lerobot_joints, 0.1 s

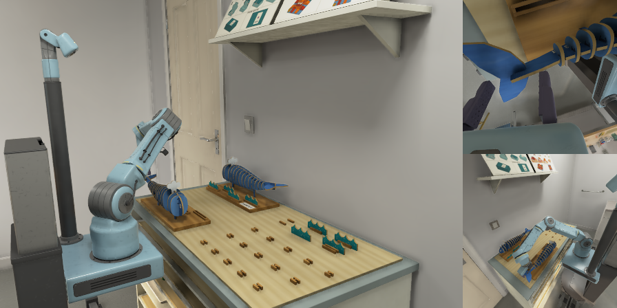R joints -33 56 60 78 -80 105 -118, 332 492 949, 0 -23 -97, 0 -97 23, 66. Torso joints 483. Base. Camera -175 -1197 1362, 48 85 -19, 87 -50 -2
{"j1.pos": -32.9, "j2.pos": 56.2, "j3.pos": 60.5, "j4.pos": 77.8, "j5.pos": -80.5, "j6.pos": 104.7, "j7.pos": -118.0, "grip.pos": 92, "t1.pos": 482.9, "forward.pos": 0.0, "left.pos": 0.0, "turn_left.pos": 0.0}

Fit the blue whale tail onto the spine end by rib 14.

{"j1.pos": -32.9, "j2.pos": 57.0, "j3.pos": 60.3, "j4.pos": 78.5, "j5.pos": -80.5, "j6.pos": 103.5, "j7.pos": -116.9, "grip.pos": 92, "t1.pos": 482.9, "forward.pos": 0.0, "left.pos": 0.2, "turn_left.pos": 0.0}
